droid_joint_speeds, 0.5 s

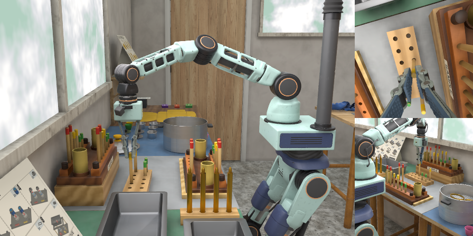R joints 3 63 49 60 -44 74 -51, 639 207 149, -1 0 -100, 100 1 -1, 10. Torso joints 386. Base. Camera 490 1442 541, -2 -98 -21, -100 2 0

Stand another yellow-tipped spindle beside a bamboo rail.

[0.41, -0.48, 0.20, 0.78, 0.12, -0.15, 0.17, 1.00, 0.000, 0.000, 0.000, 0.000]
